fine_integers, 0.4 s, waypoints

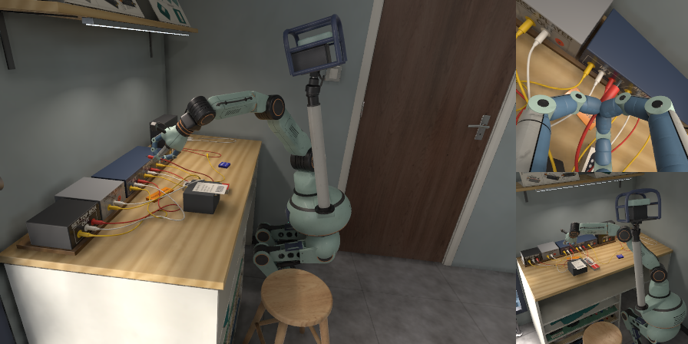R 572 433 165, 67 -3 -74, 7 -99 10, 0, tips 0 -9 133, 4 3 130, -8 6 134. Base. Camera 155 1435 569, 4 -92 -39, -99 -7 7
57170,43328,16490,28671,1483,11055,29,0,-909,13346,450,285,13042,-765,648,13413,0,0,0

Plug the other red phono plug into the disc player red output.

59194,50318,9671,29112,3533,11794,340,0,591,12246,-929,-544,11808,1133,-650,11607,-48,-16,0
